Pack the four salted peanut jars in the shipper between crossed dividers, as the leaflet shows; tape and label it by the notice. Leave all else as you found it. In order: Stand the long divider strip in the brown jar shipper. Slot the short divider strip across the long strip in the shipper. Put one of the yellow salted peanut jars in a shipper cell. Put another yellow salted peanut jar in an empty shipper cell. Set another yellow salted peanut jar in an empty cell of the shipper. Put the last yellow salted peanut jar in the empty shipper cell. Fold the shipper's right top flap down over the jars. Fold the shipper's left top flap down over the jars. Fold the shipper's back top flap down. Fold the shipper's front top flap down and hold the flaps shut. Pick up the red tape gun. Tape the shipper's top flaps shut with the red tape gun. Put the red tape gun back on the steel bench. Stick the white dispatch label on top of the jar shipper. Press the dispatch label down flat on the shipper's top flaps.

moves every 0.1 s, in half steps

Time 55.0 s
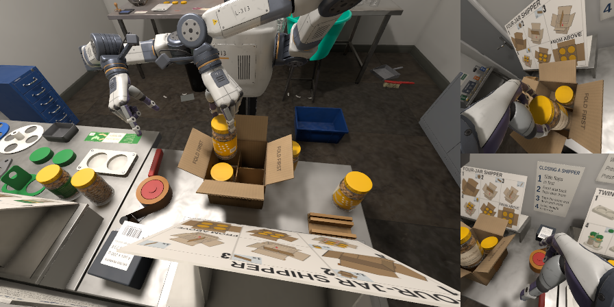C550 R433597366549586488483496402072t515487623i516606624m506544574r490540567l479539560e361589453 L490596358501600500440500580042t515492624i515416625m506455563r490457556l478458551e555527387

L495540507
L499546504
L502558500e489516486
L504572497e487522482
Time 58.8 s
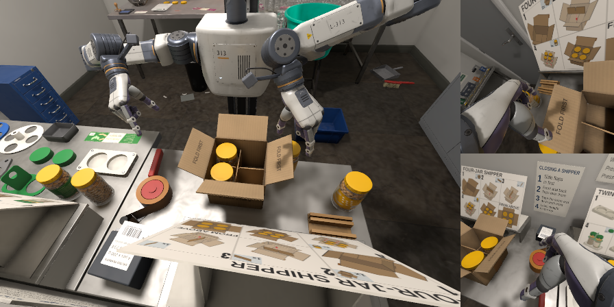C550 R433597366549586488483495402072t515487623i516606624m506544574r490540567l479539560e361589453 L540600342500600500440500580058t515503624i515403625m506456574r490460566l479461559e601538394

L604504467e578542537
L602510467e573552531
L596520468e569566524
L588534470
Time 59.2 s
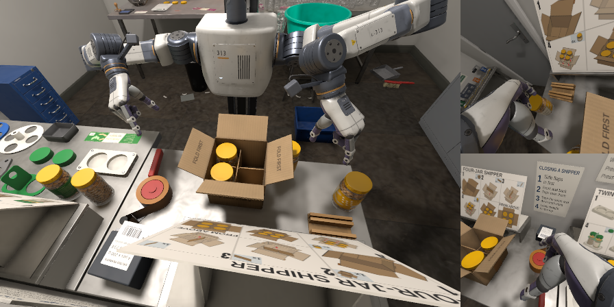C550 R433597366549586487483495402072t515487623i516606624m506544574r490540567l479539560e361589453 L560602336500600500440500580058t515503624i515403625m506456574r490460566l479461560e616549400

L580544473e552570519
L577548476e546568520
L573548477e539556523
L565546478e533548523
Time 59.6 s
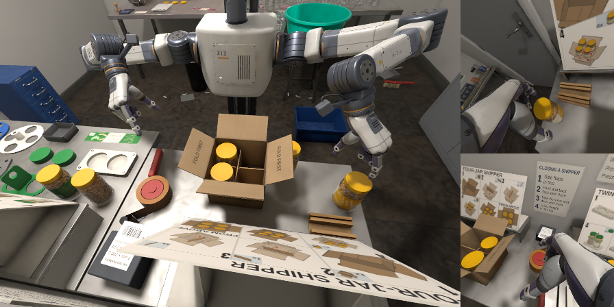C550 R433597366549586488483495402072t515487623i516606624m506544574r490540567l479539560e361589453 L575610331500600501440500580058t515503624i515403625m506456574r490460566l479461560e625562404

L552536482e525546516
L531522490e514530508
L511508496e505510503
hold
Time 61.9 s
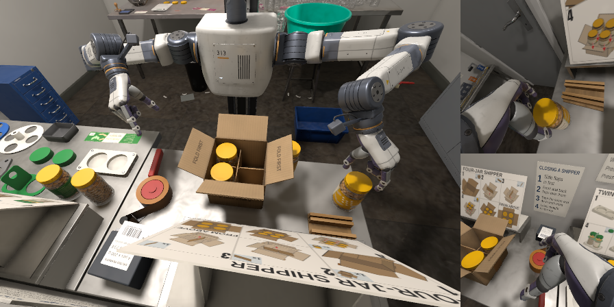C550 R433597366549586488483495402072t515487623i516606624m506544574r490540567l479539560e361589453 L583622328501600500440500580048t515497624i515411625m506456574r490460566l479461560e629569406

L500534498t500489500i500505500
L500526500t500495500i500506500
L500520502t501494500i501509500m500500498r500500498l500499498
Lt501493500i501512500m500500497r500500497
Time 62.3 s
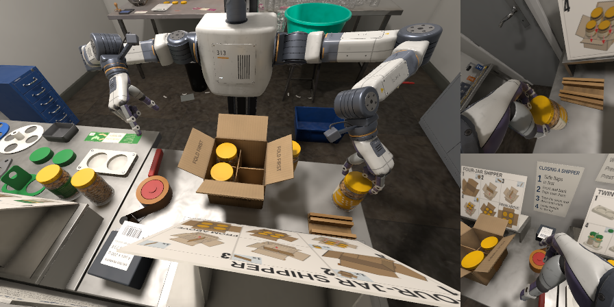C550 R433597366549586487483495402072t515487623i516606624m506544574r490540567l479539560e361589453 L583627328501600500440500580042t515492624i515414625m506456574r490460566l479461559e629571405

Lt501491500i501512500m500500497l501500497
Lt501489500i501513500m500500497r500500497l500500498
Lt500488500i501514500m500500497l500500498
hold
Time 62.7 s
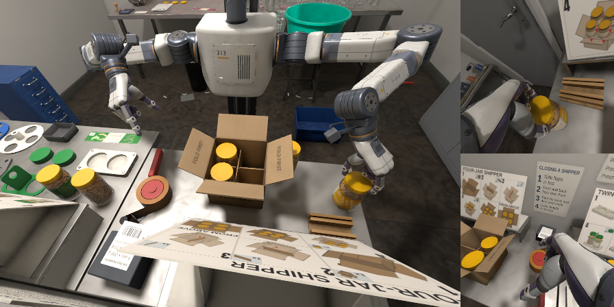C550 R433597366549586488483495402072t515487623i516606624m506544574r490540567l479539560e361589453 L583627328501600500440501580041t515492624i515415625m506456569r491460562l478460556e629571405

Lt500486499i501516499m500500497r499499498l500499498
L502498500t501485499i501517499
L500478500t501483499i501518498m500499498r500499498l500499498
L500450500t501482499i502520498m500499498r500499498e499480506
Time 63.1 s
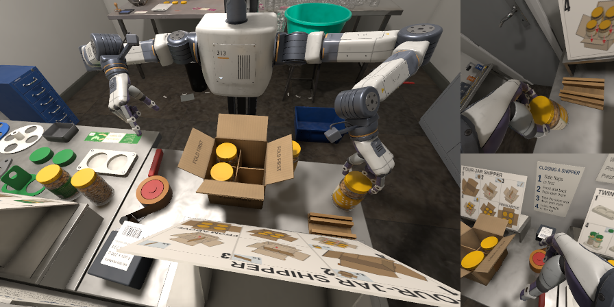C550 R433597366549586488483496402072t515487623i516606624m506544574r490540567l479539560e361589453 L583626328501600500440500580041t515492625i515415626m506456566r490459560l478459554e629571406

L500416500t501481498i502520498r500499498l501500498e498470509
L500392500t501479498i502521498m500500498r500499498
L498384500t501478497i501522497l500499499
L498382500
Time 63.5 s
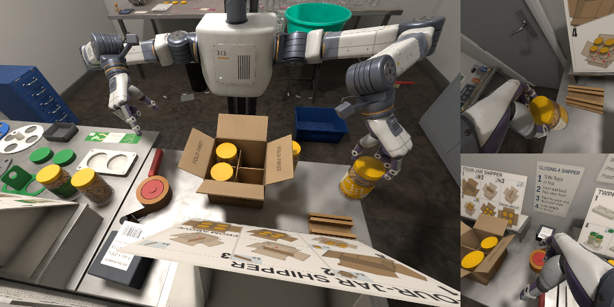C550 R433597366549586488483495402072t515487623i516606624m506544574r490540567l479539560e361589453 L583607328500600500440500580041t515492625i515416626m506455564r490458557l479459552e628565407

L500384500e486458501
L498384500e482454499
L494384501i502523497m500499499r500499499l500500499e477452496
L478394502e472450491
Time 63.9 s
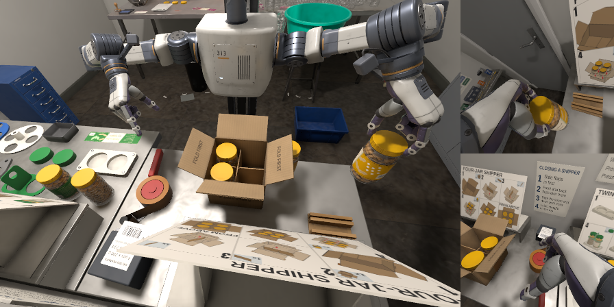C550 R433597366549586488483496402072t515487623i516606624m506544574r490540567l479539560e361589453 L583586328500600500440500580041t515492624i515416625m506455564r490457557l478458552e624556406

L444422506e460448481
L412454510e450450472
L394480511e445456465
L388492510e440458462
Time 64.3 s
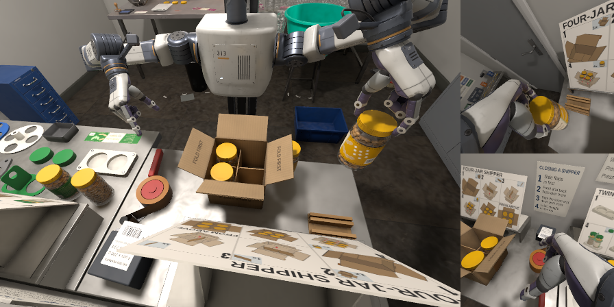C550 R433597366549586488483496402072t515487623i516606624m506544574r490540567l479539560e361589453 L568572329501600500440500580042t515492624i515416625m506454563r490457556l478458551e615546401

L386500511e434460461
L386500511e430462464
L386500513e424466465
L386498513e421468468
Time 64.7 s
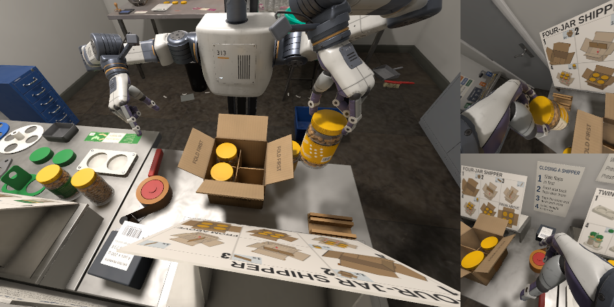C550 R433597366549586488483496402072t515487623i516606624m506544574r490540567l479539560e361589453 L545572332501600500440500580042t515492624i515416625m506454563r490457556l478458551e600538393

L386498513e413458479
L386500513e406454487
L386500513e404464485
L392508512e411482482
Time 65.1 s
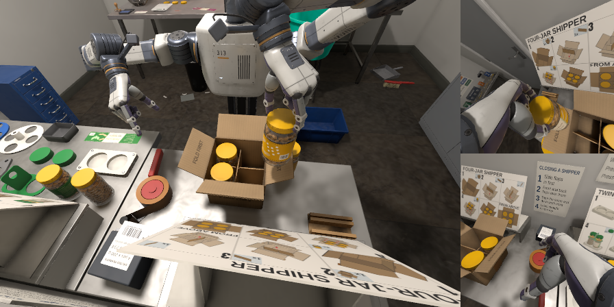C550 R433597366549586488483495402072t515487623i516606624m506544574r490540567l479539560e361589453 L521572334501600500440500580042t515492624i515416625m506454563r490457556l478458551e581530389

L416534507e431500478
L442558505e457512477
L474570503e482518477
L492566501t500477498e499520482
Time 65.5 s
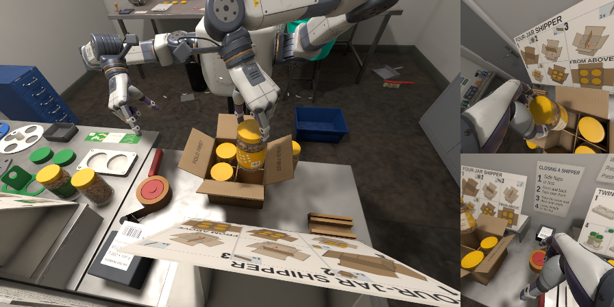C550 R433597366549586488483496402072t515487623i516606624m506544574r490540567l479539560e361589453 L508582335501600500440500580042t515492624i515416625m506454563r490457556l478458551e571532384

L502540502
L500516502
L500500500
hold
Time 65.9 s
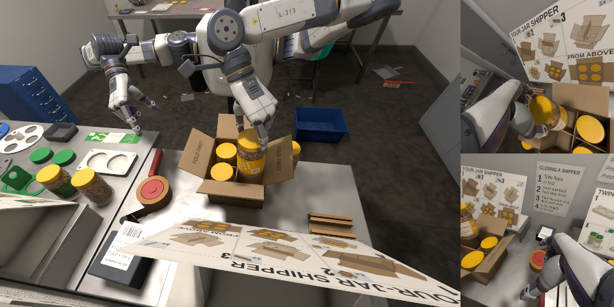C550 R433597366549586488483496402072t515487623i516606624m506544574r490540567l479539560e361589453 L508588335501600500440500580042t515492624i515416625m506454563r490457556l478458551e571533383

hold
hold
hold
hold
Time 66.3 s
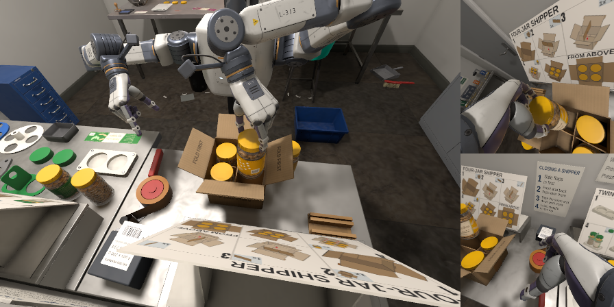C550 R433597366549586488483495402072t515487623i516606624m506544574r490540567l479539560e361589453 L508588335500600500440500580042t515492624i515416625m506454563r490457556l478458551e571534383

hold
hold
hold
hold
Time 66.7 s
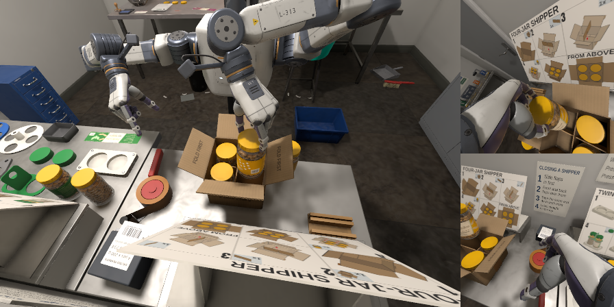C550 R433597366549586488483496402072t515487623i516606624m506544574r490540567l479539560e361589453 L508588335500600500440500580042t515492624i515416625m506454563r490457556l478458551e571534383

L500506502
L498514502
L500524500
L502530498
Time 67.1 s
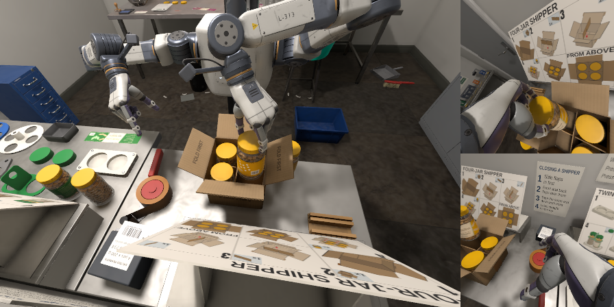C550 R433597366549586488483495402072t515487623i516606624m506544574r490540567l479539560e361589453 L508590335500600500440500580042t515492624i515416625m506454563r490457556l478458551e571534382

L505536493
L507538493
L507540493
L504546497e500512490
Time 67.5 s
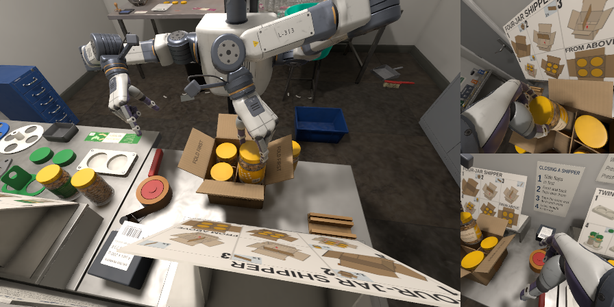C550 R433597366549586488483495402072t515487623i516606624m506544574r490540567l479539560e361589453 L509599334501600500440500580042t515492624i515416625m506454563r490457556l478458551e572538380

L498558502e494516487
L495572505e491524481
L495578505e490530479
L496576503e490530479
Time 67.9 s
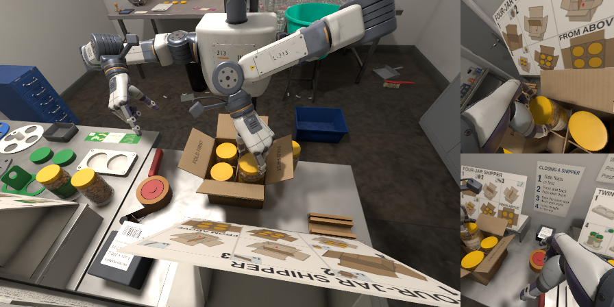C550 R433597366549586488483495402072t515487623i516606624m506544574r490540567l479539560e361589453 L509611334501600500440500580042t515492624i515416625m506454563r490457556l478458551e571542376

L498564502e491526483
L500550502e494520487
L502534500
L500522500
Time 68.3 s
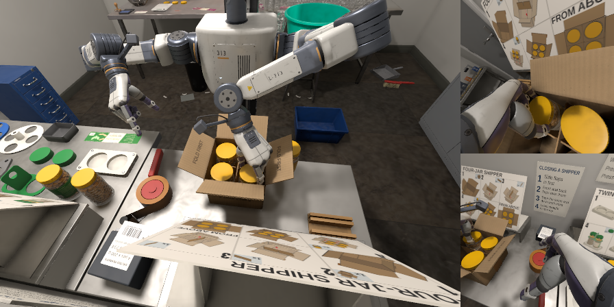C550 R433597366549586488483495402072t515487623i516606624m506544574r490540567l479539560e361589453 L508624335501600500440500580042t515492624i515416625m506454563r490457556l478458551e569547373

L500512500
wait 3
Lt501486499i502513499
Lt500498500i500502500
Lt500502500i500498500
Lt500504500i500496500
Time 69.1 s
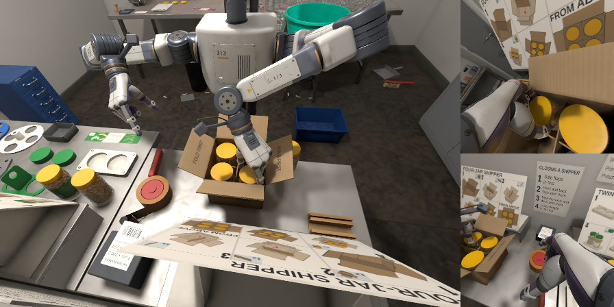C550 R433597366549586488483495402072t515487623i516606624m506544574r490540567l479539560e361589453 L508625335500600500440500580045t515494624i515414625m506454563r490457556l478458551e569548373

L500504500t500504500i500496500
hold
Lt500501500i500497500
hold
L500490500t500499500i500497500
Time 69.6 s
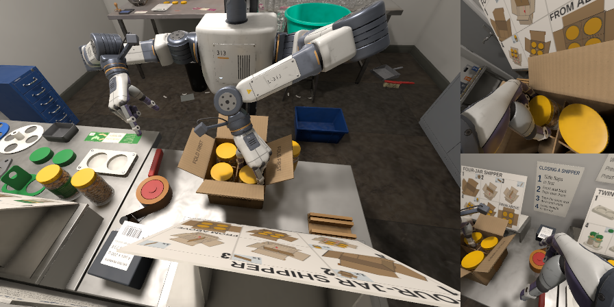C550 R433597366549586488483495402072t515487623i516606624m506544574r490540567l479539560e361589453 L508626335501600500440500580049t515497624i514412626m506454563r490457556l478458551e569548373

L502468500
L500442498t500506500i501490499m500501504r500502503l501501503
L500420500i501492500m500502507r500501503l500501503
L505408505i500496500m500502507r500502506l501502506e516458530
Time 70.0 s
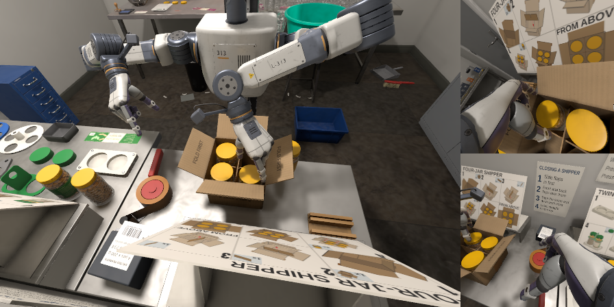C550 R433597366549586488483495402072t515487623i516606624m506544574r490540567l479539560e361589453 L508613335500600500440500580059t515503624i515402625m506456568r490458559l478459554e570544375

L519408517i500501500m500500506r500501504l500501503e529456535
L541424533500502500500m500500504r500500503l500500503e552464539
L564458551500506500500m500500503r500500502l500500502e576478539
L580484561500508500500r500500502
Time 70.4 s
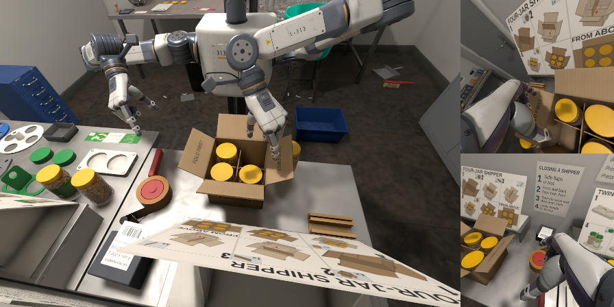C550 R433597366549586487483495402072t515487623i516606624m506544574r490540567l479539560e361589453 L518600343500600500442500582058t515503624i515404625m506457574r490459564l478460558e580537383

L587498565500506500500
L585502566502506500500r500500502l501500501
L583504566502506500500r500501501
L576516559502506500500r500501501e584522548
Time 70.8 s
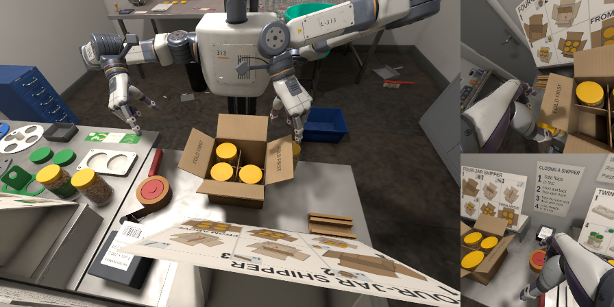C550 R433597366549586488483495402072t515487623i516606624m506544574r490540567l479539560e361589453 L535601356500600500446500584058t515503624i515404625m506457574r490459566l479460559e600539392

L559544546e560528530
L536566528502504498500l500501501e532530506
L514576512
L502562502
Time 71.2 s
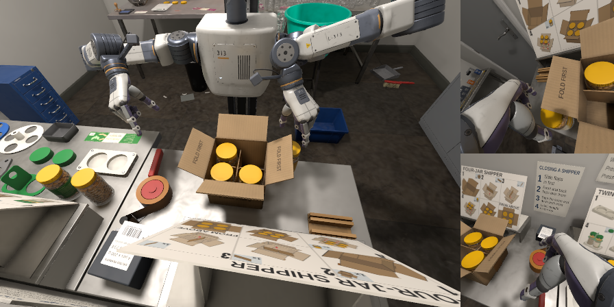C550 R433597366549586488483496402072t515487623i516606624m506544574r490540567l479539560e361589453 L542613361501600500448500585058t515503624i515404625m506457574r490460566l479461560e609545395

L500536500
L500514500
hold
hold
hold
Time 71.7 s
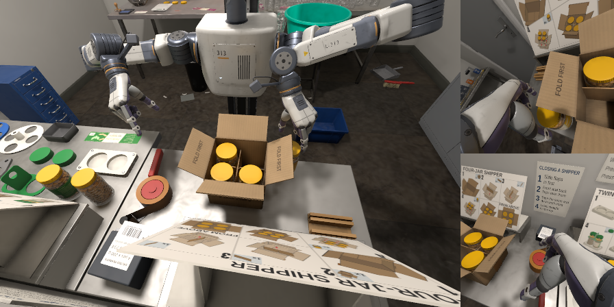C550 R433597366549586488483495402072t515487623i516606624m506544574r490540567l479539560e361589453 L542617361501600500448500585058t515503624i515404625m506457574r490460566l479461560e608547393

hold
hold
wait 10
L500518500
L498536500t500494500i500507500
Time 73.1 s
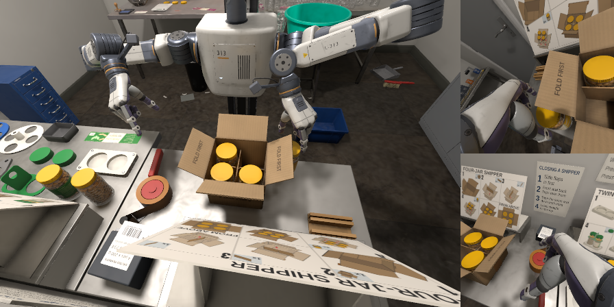C550 R433597366549586488483495402072t515487623i516606624m506544574r490540567l479539560e361589453 L542619361501600500448500585058t515503624i515404625m506457574r490460566l479461560e608547392

L498544500t500488500i500513500
L500540500t500488500i500513500
L500534500t500489500i500506500
L500526502t500496500i500505500e494506491
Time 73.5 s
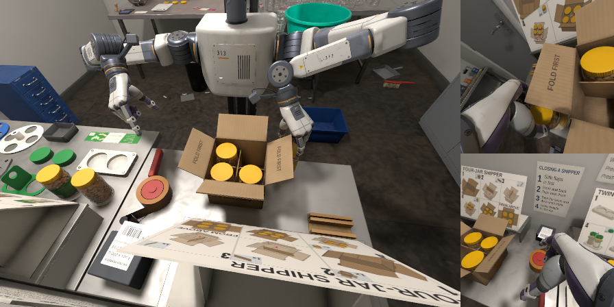C550 R433597367549586487483495402072t515487623i516606624m506544574r490540567l479539560e361589453 L541626361501600500448500585042t515492624i515414625m506457574r490460566l479461560e606550389

L500520502t501497500i501507500e495502495
Lt500493500i501513500m500500498r500500498l500499498
Lt500491500i501514500m500500497r500500497l501500497
L500502502t500489500m500500497l501500497
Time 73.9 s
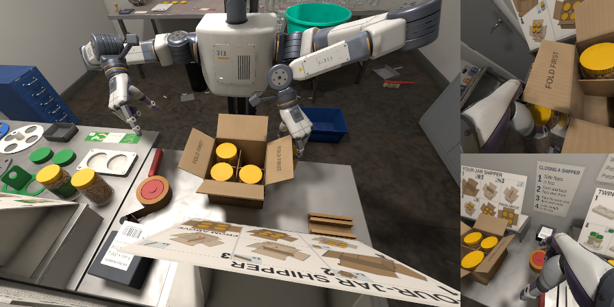C550 R433597366549586488483495402072t515487623i516606624m506544574r490540567l479539560e361589453 L542627361501600500448500585042t515493624i515415625m506457572r490460564l479461557e606551388

Lt500487499i501514499m500500497r500500497l500500497
Lt500486499i501515499m500500497
Lt500485499i501517499m500500497r500499498l500499498
L502498502t500484499i501518498m500500497r500499498
L508480501t501483499i502519498l500499498
